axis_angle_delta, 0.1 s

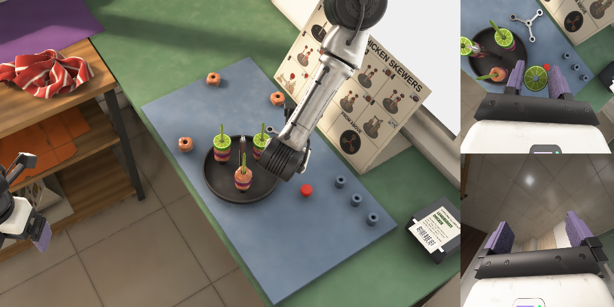R 598 19 396, 0 0 -100, 0 100 0, 94. L 245 489 220, -62 14 -77, 21 98 0, 44. Base. Camera 917 436 1219, -54 -7 -84, -13 99 0

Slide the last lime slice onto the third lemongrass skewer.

right position: 0.0 0.0 0.0
left position: -0.3 -4.6 0.9; rotation: -0.01 0.05 1.00 10.0; gripper: 3.9
